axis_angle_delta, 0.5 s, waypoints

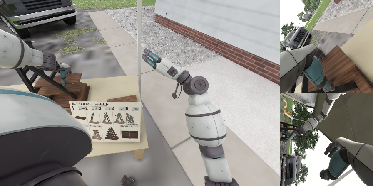R 588 256 1188, 48 88 -3, -65 38 66, 64, tips 21 16 153, 34 100 154, 9 100 154. L 340 835 945, -19 21 -96, -73 -68 0, 102, tips 21 1 153, 30 -121 155, 6 -121 154. Base. Head 34 50. Camera 160 43 1474, 53 35 -77, 55 -83 0

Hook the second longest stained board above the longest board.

right position: 0.0 0.0 0.0; gripper: 6.4; thumb: 0.0 0.0 0.0; index: 0.0 0.0 0.0; middle: 0.0 -0.1 0.0
left position: -0.1 0.0 -0.8; rotation: 0.06 -1.00 -0.06 0.5; gripper: 8.7; thumb: 0.0 -2.2 0.1; index: 0.0 1.3 0.2; middle: 0.0 0.8 0.0
base: 0.0 0.0 0.0
